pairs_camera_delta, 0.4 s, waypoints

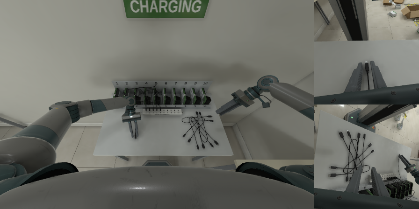R 397 50 669, -55 58 60, -83 -31 -46, 28. L -165 228 785, 12 97 20, -99 14 -10, 25. Base. Head 0 56. Camera 804, 0 -56 -83

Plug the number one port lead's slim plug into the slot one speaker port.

R: position x=+0 y=+0 z=+0 | L: position x=+0 y=+5 z=+7 rotation rx=+0.2 ry=+0.0 rz=+0.0 | base forward=+0 left=+0 turn_left=+0.0
